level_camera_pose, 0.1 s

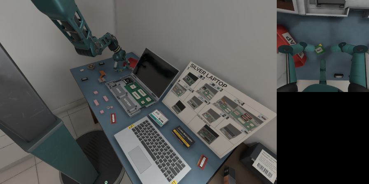R -98 595 808, 0 100 0, -99 0 -13, 48, tips 0 -33 137, 28 16 137, -28 16 136. Base. Camera 1419, 6 72 69, 100 -8 0
R475649452500600500401500487048t500500500i500500500m500500500 B500500500

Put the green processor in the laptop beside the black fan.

Rt500500499
